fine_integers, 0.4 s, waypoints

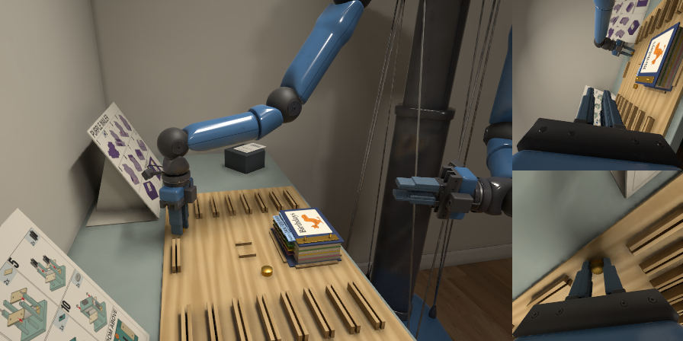R 536 -480 28, 0 0 -100, -97 -26 0, 24. L 439 18 210, 41 -91 4, -10 -8 -99, 16. Base. Camera 1136 71 489, -82 -45 -36, -49 87 1
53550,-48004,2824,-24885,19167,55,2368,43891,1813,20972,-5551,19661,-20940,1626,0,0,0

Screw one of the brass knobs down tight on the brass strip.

53065,-47130,7824,-24891,19156,31,0,43935,1825,20941,-5490,19697,-20975,1626,40,32,4
